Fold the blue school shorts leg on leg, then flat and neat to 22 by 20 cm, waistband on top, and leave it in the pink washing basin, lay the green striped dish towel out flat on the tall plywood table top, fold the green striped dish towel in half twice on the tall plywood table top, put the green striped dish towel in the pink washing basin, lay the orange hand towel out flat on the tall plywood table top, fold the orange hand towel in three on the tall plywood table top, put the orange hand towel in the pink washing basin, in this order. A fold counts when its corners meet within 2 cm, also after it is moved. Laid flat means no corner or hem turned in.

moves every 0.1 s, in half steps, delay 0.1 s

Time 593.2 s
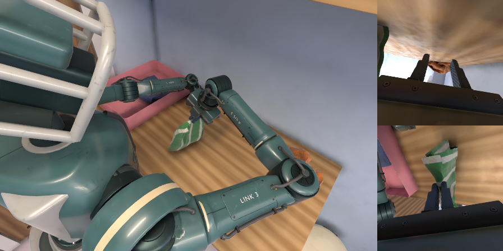C546 R508635385468590531564544437007e558600301 L536668421557558441572500569045e441623417

R529514471
R528514473502500501500
R526514476
R522514478502500501500
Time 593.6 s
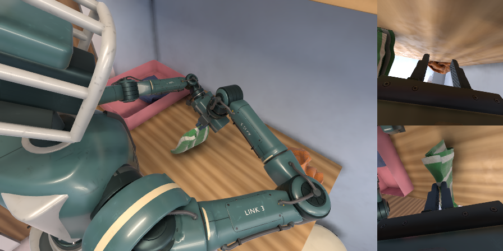C546 R515638379468589532564545437007e560602292 L536668421557558441572500569045e441623417

R519516481
R517516482
R515514486
R513512489
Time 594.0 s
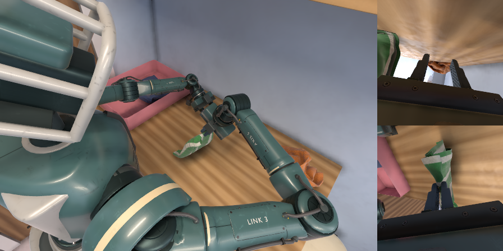C546 R519641375467589532563546438007e561604287 L536668421557558441572500569045e441623417

R511510490502500501500
R508508491
R506506494
hold
